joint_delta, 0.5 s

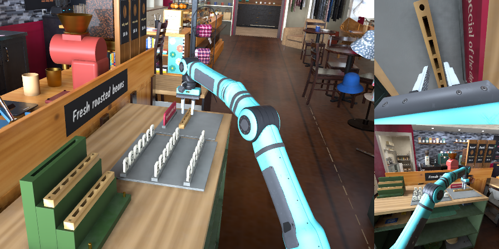R joints 29 39 47 0 94 38, 900 -461 49, 0 0 -100, 92 39 0, 36. Base. Camera -20 912 624, 52 -77 -36, -82 -57 5

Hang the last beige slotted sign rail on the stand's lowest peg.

R498498503500499502500 B500500500
